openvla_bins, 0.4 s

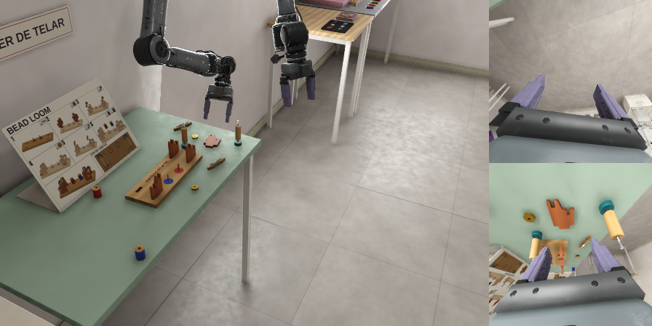R -110 -178 1743, -16 99 -1, 98 15 -12, 76. L 180 -208 1455, 12 93 34, 81 -29 50, 94. Base. Camera 952, 1 -82 -57

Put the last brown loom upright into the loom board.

115 160 141 118 150 134 206 128 128 128 128 128 128 255 128 128 128
